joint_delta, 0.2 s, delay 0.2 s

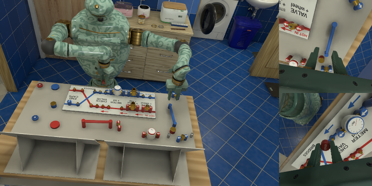R joints 112 2 -94 107 -111 100 -72, 356 64 111, -1 1 -100, 56 83 0, 24. L joints 121 67 -100 82 139 -123 64, 512 478 173, -1 1 -100, -12 99 1, 34. Torso joints 254. Base. Camera 1433 226 1045, -73 5 -68, -4 99 11

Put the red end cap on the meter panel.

R527706438652509453133488 L497500500500497503498500 T501 B500500500
